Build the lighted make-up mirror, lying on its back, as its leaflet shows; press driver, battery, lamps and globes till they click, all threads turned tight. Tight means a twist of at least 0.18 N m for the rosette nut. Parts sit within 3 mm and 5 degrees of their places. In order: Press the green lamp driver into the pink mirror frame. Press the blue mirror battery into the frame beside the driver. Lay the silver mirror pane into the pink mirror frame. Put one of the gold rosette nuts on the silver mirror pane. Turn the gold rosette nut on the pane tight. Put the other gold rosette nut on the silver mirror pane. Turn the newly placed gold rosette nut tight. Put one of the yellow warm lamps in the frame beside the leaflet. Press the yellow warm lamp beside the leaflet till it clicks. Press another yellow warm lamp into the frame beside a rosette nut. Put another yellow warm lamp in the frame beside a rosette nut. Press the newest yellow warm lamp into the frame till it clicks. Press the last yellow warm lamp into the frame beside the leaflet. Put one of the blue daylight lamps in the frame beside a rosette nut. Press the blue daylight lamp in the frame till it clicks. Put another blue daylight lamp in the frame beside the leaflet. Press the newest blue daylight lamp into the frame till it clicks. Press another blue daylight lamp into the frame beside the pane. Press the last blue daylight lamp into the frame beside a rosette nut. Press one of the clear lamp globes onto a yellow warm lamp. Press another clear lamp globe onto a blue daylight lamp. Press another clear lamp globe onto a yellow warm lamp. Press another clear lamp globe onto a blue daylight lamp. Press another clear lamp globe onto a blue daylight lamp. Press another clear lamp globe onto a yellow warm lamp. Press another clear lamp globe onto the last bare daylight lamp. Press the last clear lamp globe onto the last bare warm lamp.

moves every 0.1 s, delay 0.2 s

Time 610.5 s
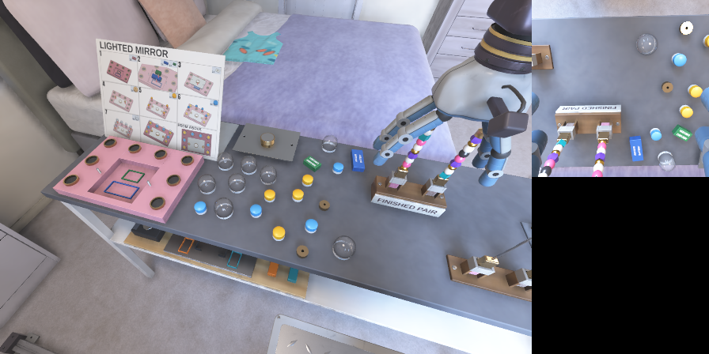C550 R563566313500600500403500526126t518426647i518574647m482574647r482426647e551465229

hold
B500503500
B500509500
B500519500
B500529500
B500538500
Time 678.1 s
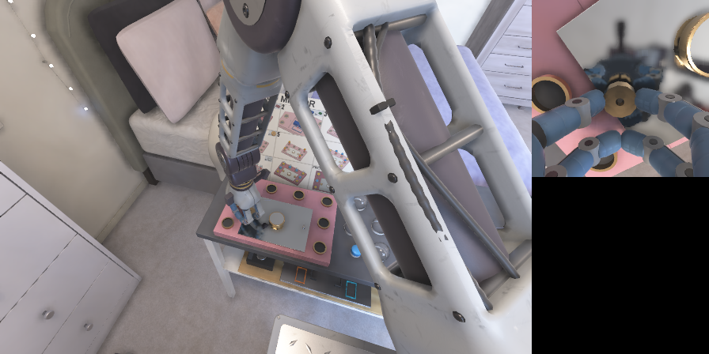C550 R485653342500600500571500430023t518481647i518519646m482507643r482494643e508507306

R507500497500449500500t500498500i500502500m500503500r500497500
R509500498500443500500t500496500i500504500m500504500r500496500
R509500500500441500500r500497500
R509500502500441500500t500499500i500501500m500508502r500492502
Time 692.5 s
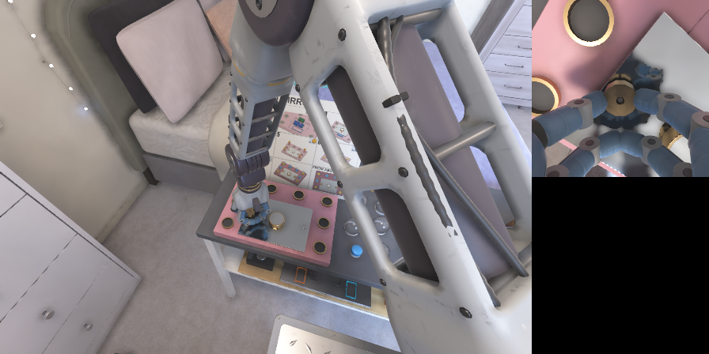C550 R490654340500600500592500539019t517483646i518518646m482505642r482495642e510506307

R499500500500507500500
hold
hold
R501500500500497500500t501523489i500468484m500479488r500521488
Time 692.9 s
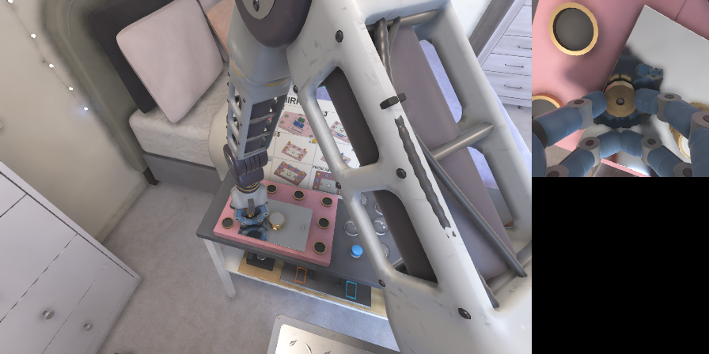C550 R489654340500600500598500520019t517483646i518518646m482505642r482495642e510506307

R501500500500494500500t500508497i500488496m500492496r500508496
R501499500500496500500t500499500i500500501m500500501r500501500
Ri500501500m500501500r500499500
hold
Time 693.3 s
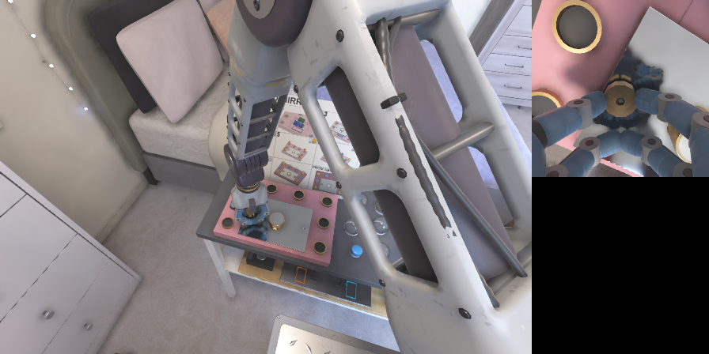C550 R489654340500600500597500525020t517483647i518519646m482505642r482495642e510506307

R501497500t500500499i500500499m500500499r500500499
R504487500500499500500t500498499i500502499m500502499r500498499
R511477499500498500500t501494499i500506499m500510501r500490501
R530475497500495500500t501495500i500505500m500513503r500487503
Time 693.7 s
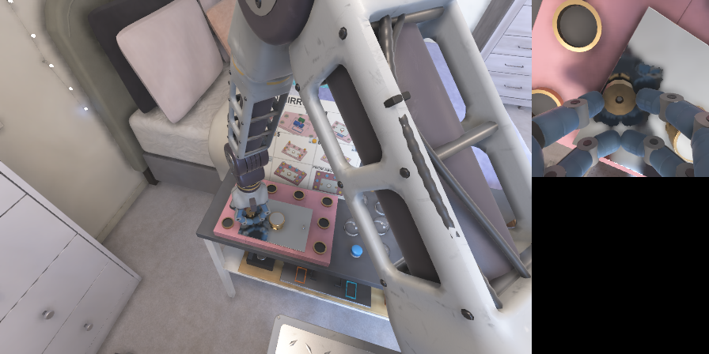C550 R490653340500600500596500526025t517479647i518520646m482507643r482493643e510506306

R548479495500492500500t501498501i500503501m500512504r500488504
R560486493500488500500i500500501m500508503r500492503
R564493492500485500500m500505501r500495501
R566498493500483500500i500499500
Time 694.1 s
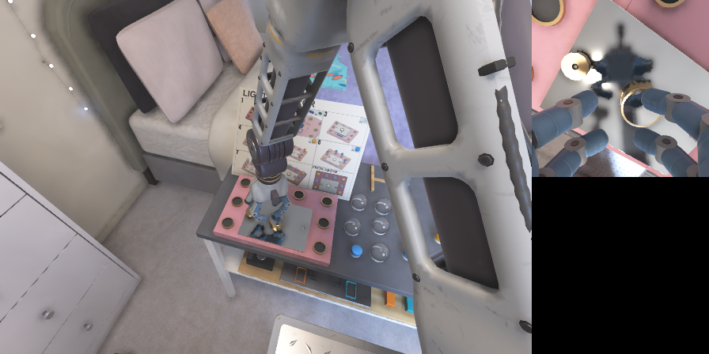C550 R502644339500600500594500533034t518475646i518525646m482518645r482481645e520497303

R565500493500482499500m500502500r500498500
R565500492500481499500
R565500492500480499500
R566500493500479499500
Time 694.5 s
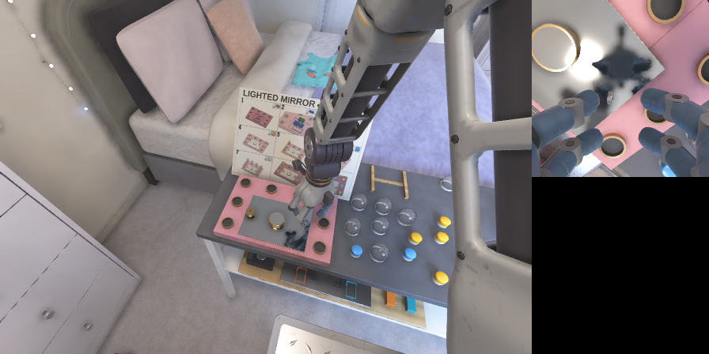C550 R533642336500600500582500558033t518476647i518524647m482523646r482477646e538492303

R566500492500478499500
R566500492500477500500
R565500492500477500500
R565500492500477499500
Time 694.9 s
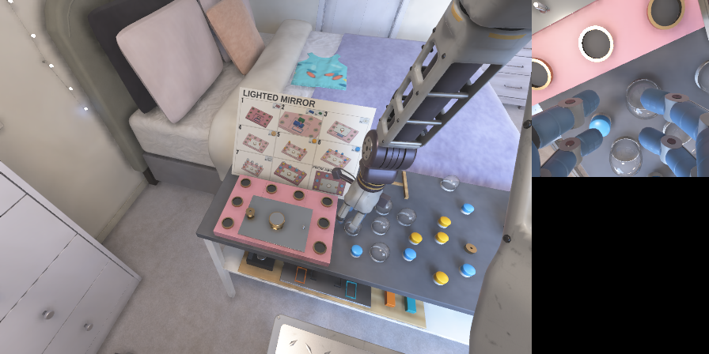C550 R561642333500600500560500580033t518476647i518524647m482523646r482476646e557490303

R565500492500477499500
R566500493500478499500
R566500492500478499500
R565500492500479499500
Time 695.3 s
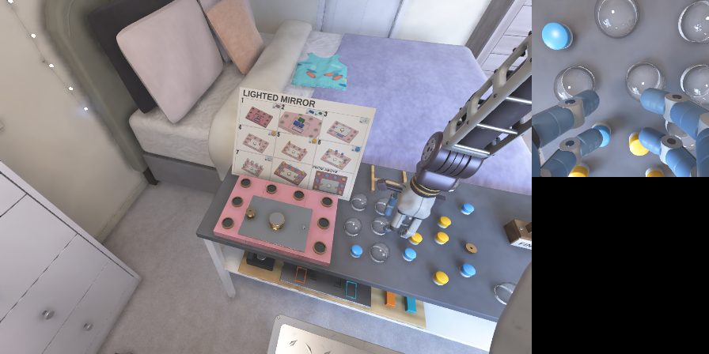C550 R589642330499600500530500596033t518476647i518524647m482523646r482476646e576491299

R565500492500480499500
R565501492500482499500
R565503492500483499500
R563508493499485499500
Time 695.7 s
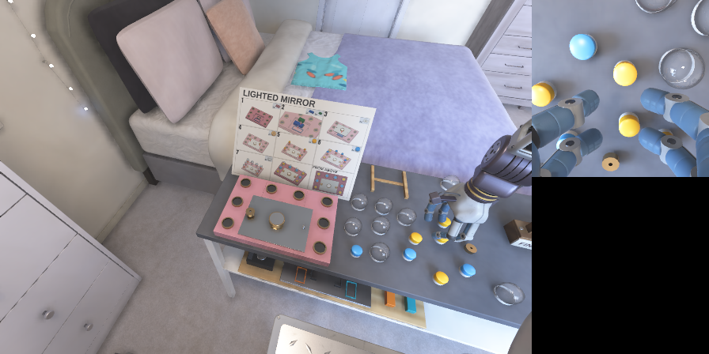C550 R614642327499600500503500600033t518476647i518524647m482523646r482476646e593494294

R560511493500487499500
R547514494500491499500
R532513496500495499500
R515508499
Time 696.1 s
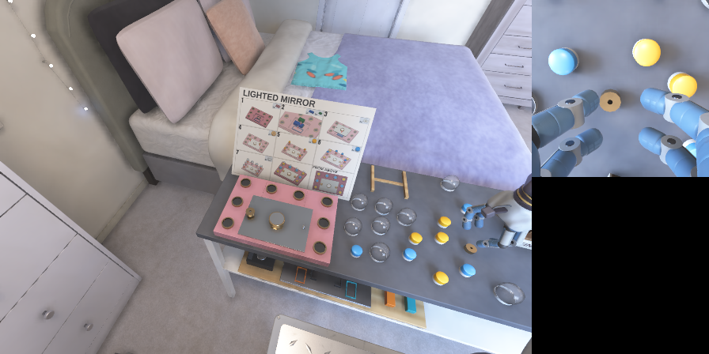C550 R644646324500600500479500598033t518476647i518524647m482523646r482476646e609501290

R505502499500499500500
hold
hold
R498518499
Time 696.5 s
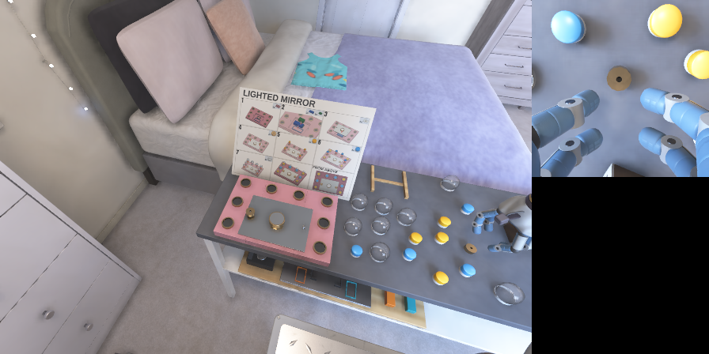C550 R650648324500600500475500597033t518476647i518524647m482523646r482476646e615506290

R497534498
R498534499
R499521499
R499511500
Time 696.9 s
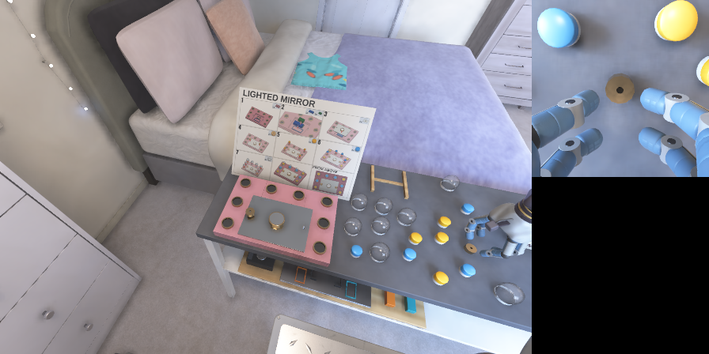C550 R650658323499600500475500597033t518476647i518524647m482523646r482476646e617511292

hold
R500500500
hold
R500501500t500503500i500498500m500499501r500501501
R500502500t500506500i500495500m500496501r500504501
R500502500t500506500i500495500m500495500r500505500
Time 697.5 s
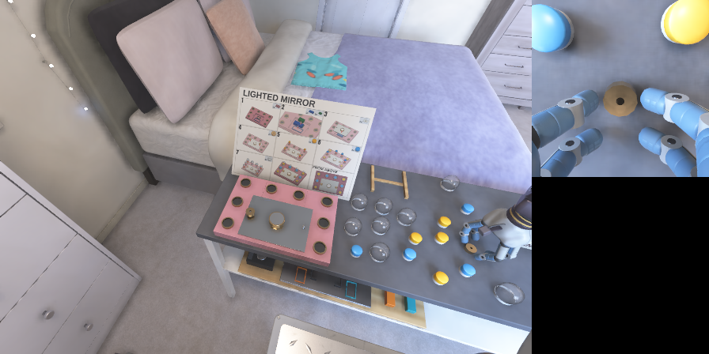C550 R650661323500600500475500597033t518476647i518524647m482523646r482476646e619515294

R501502500t500506500i500495500m500494500r500506500
Rt500501500i500499500m500494500r500506500
Rt500505498i500493498m500494498r500506498
R500500500t500511495i500484494m500487494r500513494
